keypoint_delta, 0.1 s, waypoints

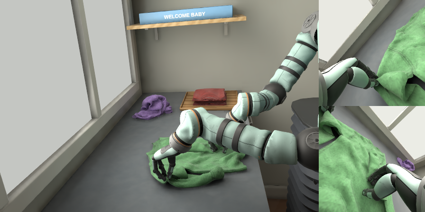R 170 491 906, 0 100 0, -84 0 55, 22, tips 13 22 104, 18 57 106, 3 56 105. L -23 472 734, 0 100 0, 98 0 -19, 0, tips 12 -31 106, 17 -42 105, 5 -42 105. Base. Camera 1290, -3 32 95, 100 9 0

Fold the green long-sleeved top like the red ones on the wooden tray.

R502495499502499500494499504i500500500m500500501 L501498502t504475489i499515493m500508496 B500500500
